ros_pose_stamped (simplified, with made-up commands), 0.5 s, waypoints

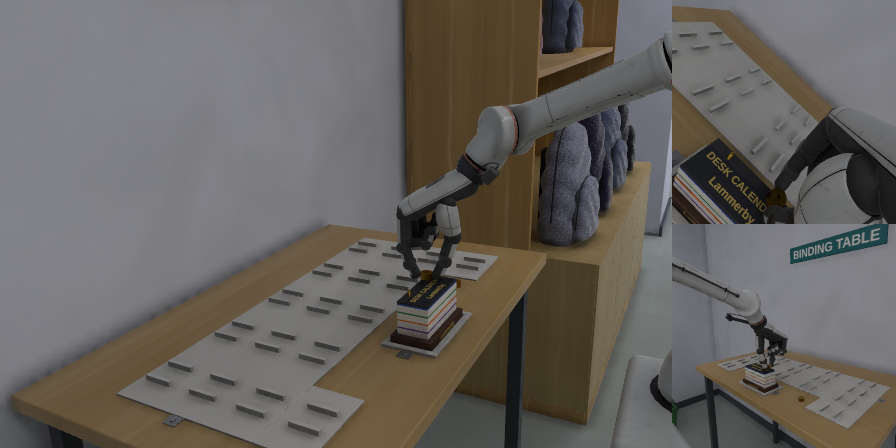R 538 -16 101, 0 1 -100, 98 19 0, 9, tips 21 45 177, 22 88 179, 9 63 100, -14 58 89, -30 57 80. Base. Camera 137 1026 542, 47 -83 -30, -88 -48 -5
pose: {position: {x: 0.5378, y: -0.0161, z: 0.1013}, orientation: {x: -0.637, y: -0.771, z: -0.004, w: 0.004}}
gripper: {position: 0.0092}
thumb: {thumb_x: 0.0210, thumb_y: 0.0446, thumb_z: 0.1767}
index: {index_x: 0.0224, index_y: 0.0875, index_z: 0.1789}
middle: {middle_x: 0.0092, middle_y: 0.0628, middle_z: 0.0997}
ring: {ring_x: -0.0140, ring_y: 0.0579, ring_z: 0.0891}
little: {little_x: -0.0304, little_y: 0.0571, little_z: 0.0800}
base: {forward: 0.0000, left: 0.0000, turn_left: 0.000}

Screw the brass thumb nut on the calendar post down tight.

pose: {position: {x: 0.5379, y: -0.0159, z: 0.1011}, orientation: {x: -0.637, y: -0.771, z: -0.004, w: 0.004}}
gripper: {position: 0.0011}
thumb: {thumb_x: 0.0029, thumb_y: 0.0513, thumb_z: 0.1762}
index: {index_x: 0.0397, index_y: 0.0816, index_z: 0.1783}
middle: {middle_x: 0.0091, middle_y: 0.0627, middle_z: 0.0989}
ring: {ring_x: -0.0141, ring_y: 0.0580, ring_z: 0.0883}
little: {little_x: -0.0302, little_y: 0.0575, little_z: 0.0796}
base: {forward: 0.0000, left: 0.0001, turn_left: 0.000}
